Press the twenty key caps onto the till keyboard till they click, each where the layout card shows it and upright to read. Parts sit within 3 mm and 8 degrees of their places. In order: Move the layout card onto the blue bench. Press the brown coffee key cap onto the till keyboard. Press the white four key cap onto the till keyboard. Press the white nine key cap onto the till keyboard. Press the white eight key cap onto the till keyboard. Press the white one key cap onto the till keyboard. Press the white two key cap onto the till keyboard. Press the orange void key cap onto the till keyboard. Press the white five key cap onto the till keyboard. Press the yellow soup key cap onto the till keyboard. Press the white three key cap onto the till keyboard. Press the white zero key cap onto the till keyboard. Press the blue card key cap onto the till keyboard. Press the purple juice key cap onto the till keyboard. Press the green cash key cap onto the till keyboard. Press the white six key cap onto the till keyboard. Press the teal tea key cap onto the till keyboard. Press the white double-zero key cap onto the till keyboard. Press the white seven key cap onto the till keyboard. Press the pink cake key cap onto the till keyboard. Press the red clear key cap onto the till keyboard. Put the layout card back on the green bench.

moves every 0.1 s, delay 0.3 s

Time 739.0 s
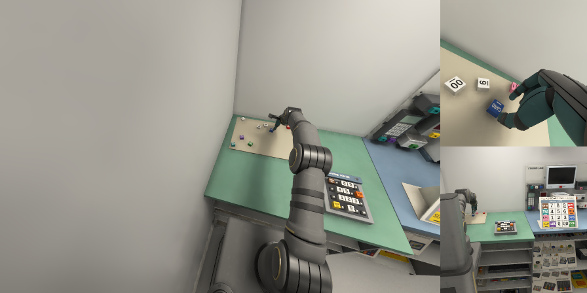C551 R582647409481598510549500587016t513520604i513559605m505536562e562583306

R496514503
R499508501
hold
hold
R501499499
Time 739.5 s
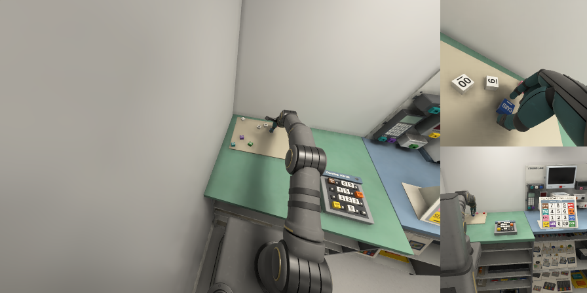C551 R579653410481598510549500587020t513517604i513562605m505536562e561587308

hold
hold
R500500500t500503500i500498500
R500501500t500509500i500493500
Rt500512500i500489500
R501499500i500489500
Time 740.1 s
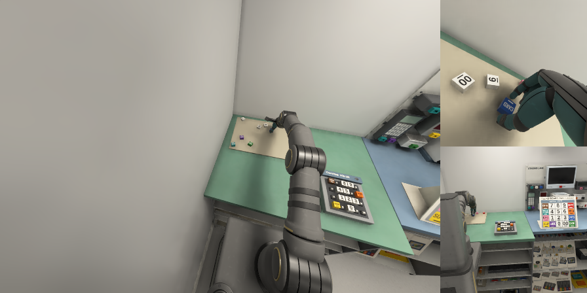C551 R579653410481598510549500587019t513517604i513562605m505536562e561586307

R501495500t501506498i501494498m500500499
R501490500t502517493i503483493m500500498
R500484499t503528487i505473487m500500497
R501479498500501500500t504530486i505472486m500500497
R505475491500506500500t504530486i505471486m500500497
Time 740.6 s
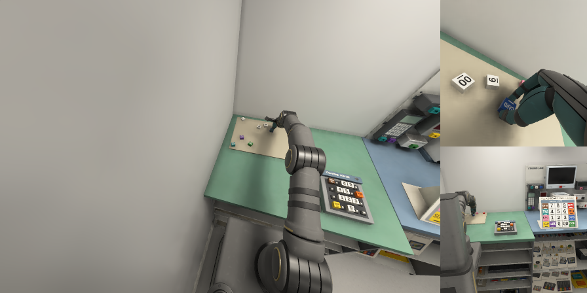C551 R579652410481598510549500587008t513525604i513554605m505536561e560586307

R510472482500513500500m500500497
R518473467500524500500
R525478454499533500500m500500497
R532486443499542500500
R536493436499548500500
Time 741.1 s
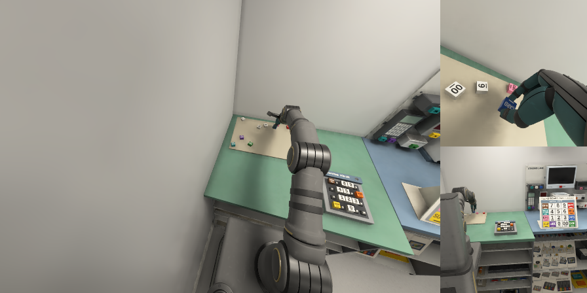C551 R582641405483598513560500580006t513526604i513554605m505536557e557576303

R538497433500550500500m500501498
R538499432500551500500
R538500432499551500500
R538500433499551500500
R538500433499551500500
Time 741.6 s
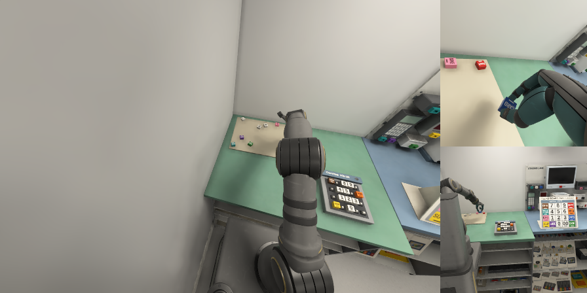C550 R598638378494597522598501522007t513526604i513554605m505537554e541564294

R538500433499551500500
R538501433498551500500
R538501434498551500500
R538501434498551500500
R538500434499551500500
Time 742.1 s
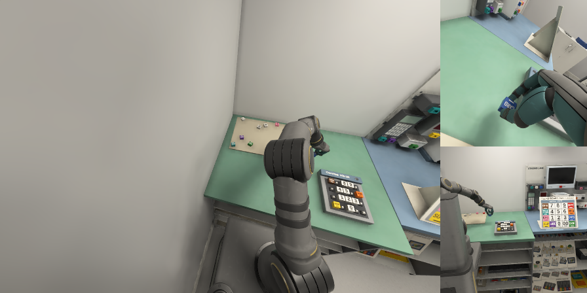C550 R615638348510598519585502447007t513526604i513554605m505537553e538565295

R538500434499551500500
R538500436499551500500
R536501440499547500500
R532502446499542500500
R525504457500533500500
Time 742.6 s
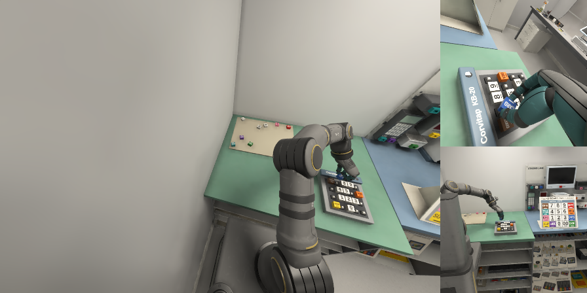C550 R634638315521598504514501401007t513526604i513554605m505537553e550571301

R518507469500524500500
R510510483500513500500
R505511493
R501507499
hold
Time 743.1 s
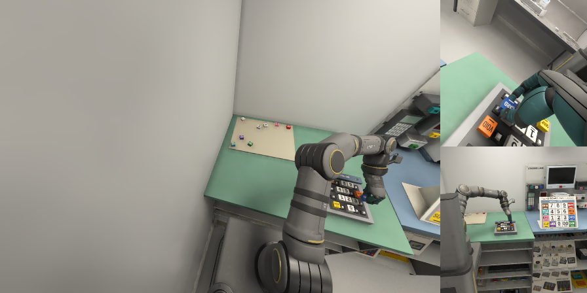C550 R642640300521598495473501404007t513526604i513554605m505537553e565578302

hold
hold
R500504500498501500500
R500509501496502501500
R500512501
R500511500
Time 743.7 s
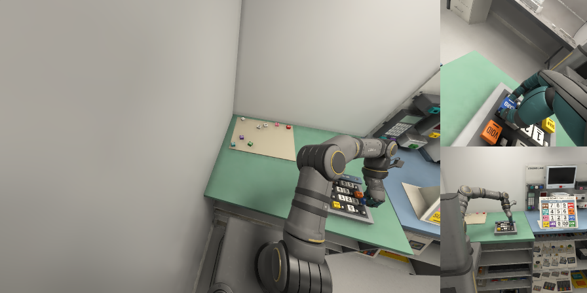C550 R643642299521598495473501404007t513526604i513554605m505537553e566579303

R500509500
R500509500
R500509500
R500510500
R500509500
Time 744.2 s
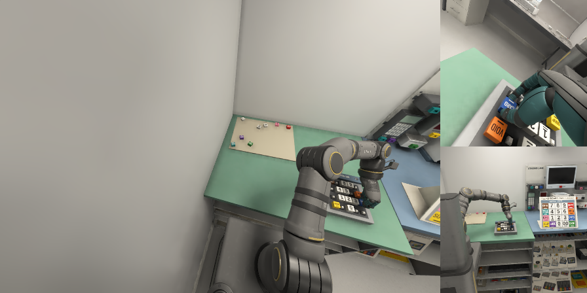C550 R643647299520598491471497404007t513526604i513554605m505537553e567583304

hold
hold
R500504500t501516495i502484495
R500500500t499500500i500499500
R500499500500501500500t500499500i500501500
R500498500t500499500i500501500
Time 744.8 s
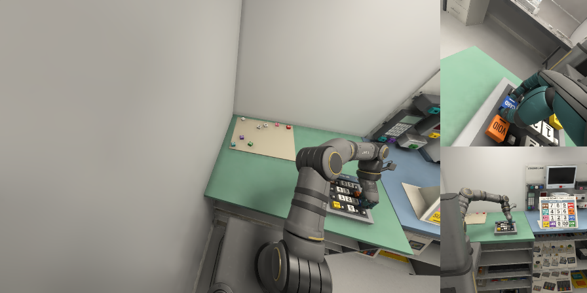C550 R643648300520598491471497404007t513526604i514554605m505537553e567583304

R500495500t500498500i500502500
R501490500t500497500i500502500
R501484500i500502500
R499479501500499500500t500498500i500501500m500500501
R493479506500493501500t500498500m500499504
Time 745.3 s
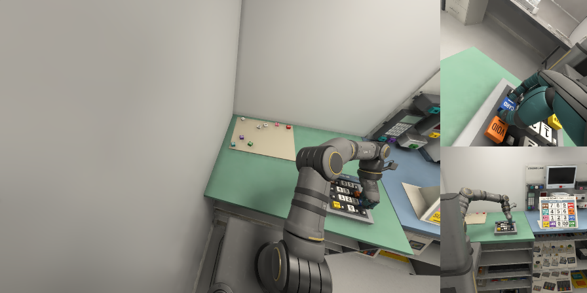C550 R642646299520598491470497405012t513523604i513557605m505537553e567582304

R484483513500485501500t500498500m500499506
R472489524500474502500m500499506
R461495534501464502500m500500505
R451498542500455503500i499501500
R445499547500449503500
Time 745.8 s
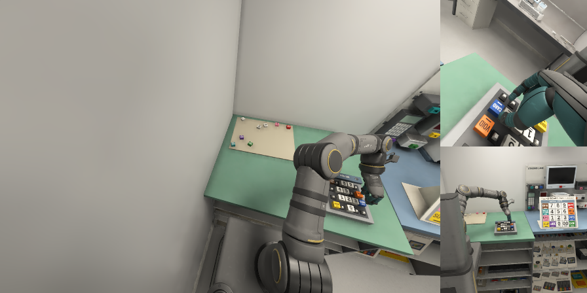C550 R638638304520598494486497401014t513520604i513558605m505536559e559576302

R442499549499446503500
R442500550499446503500
R442500551498446503500
R443500552498446503500
R443500552497446502500
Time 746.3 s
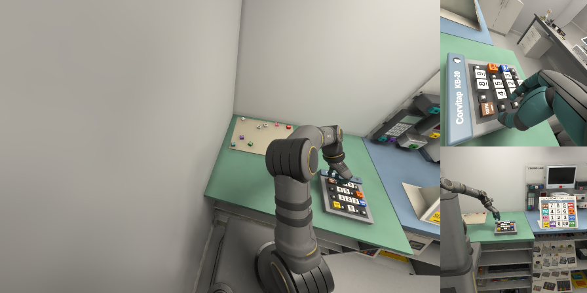C550 R614638325515599508559498419015t513520604i513559605m506536562e536563291

R443500552497446502500
R442499552497446501500
R442499553497446501500
R443499553497446500500
R443499553497446500500
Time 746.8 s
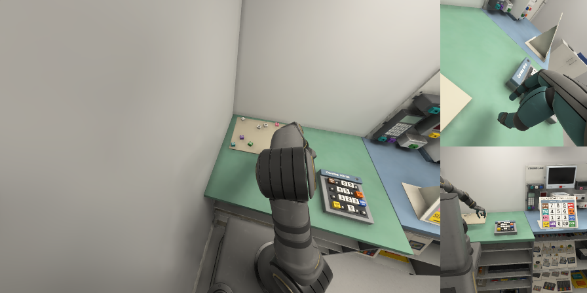C550 R587638348503599510600498491015t513520604i513559605m506536562e529556280

R443499553498446500500
R443499553498445499500
R443505553498445498500
R444512553499446498500
R447519550499450498500
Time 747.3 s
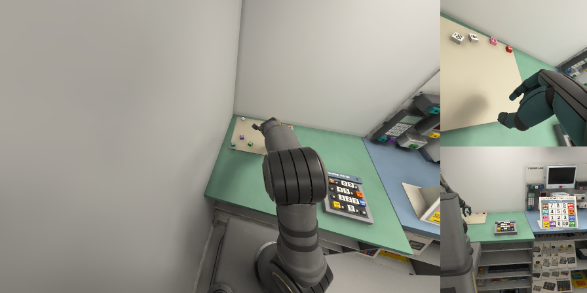C550 R561638372497600504572499569015t513520604i512559605m506536562e533556281

R452521545500455499500
R463518535500464500500
R475513526500474500500
R488507515501486501500
hold
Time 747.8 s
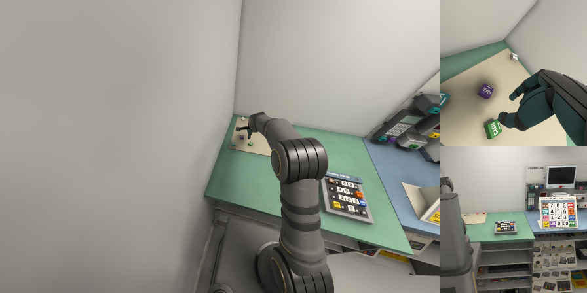C551 R537645392500600500506500600015t513520604i512559605m506536562e543565295

R501501501
hold
hold
hold
hold
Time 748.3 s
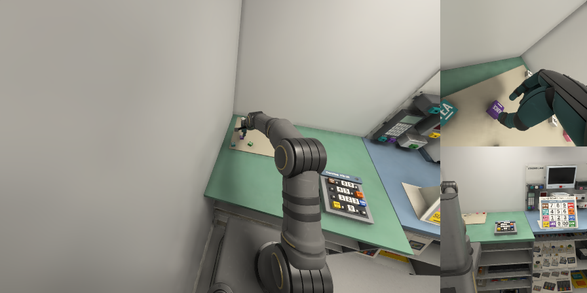C551 R533647396500600501493499600015t513520604i512559605m506536562e546568298

R498506499499500500500t500496500i500503500
R496513498
R496516498
R499514499
R500508500
hold
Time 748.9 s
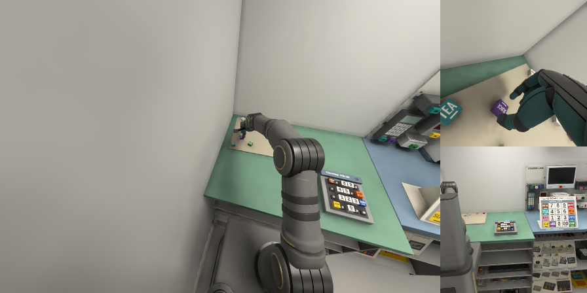C551 R532651395500600500493500600020t513517604i513562605m506536562e545570299

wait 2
R501500500t500502500i500498500
R501501500t500508500i500492500
Rt500511500i501488500
R501499499t500510500i501489500
R501495499t500503501i500497500
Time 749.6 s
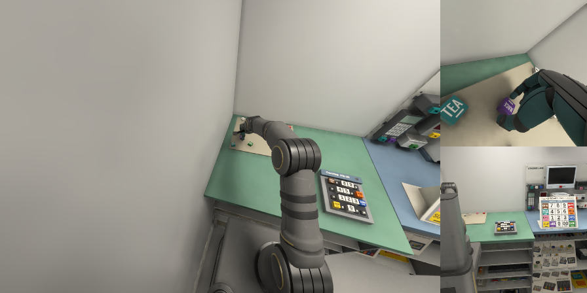C551 R532653396500600500493500600019t513517604i513561605m506536562e545571300

R501490499t501509497i502489496m500500499
R500484500t502521492i504477490m500500498
R501479499500502500500t504531485i506470484m500500497
R507474494500507500500
R514472486500514500500t504532485i506470484m500500497
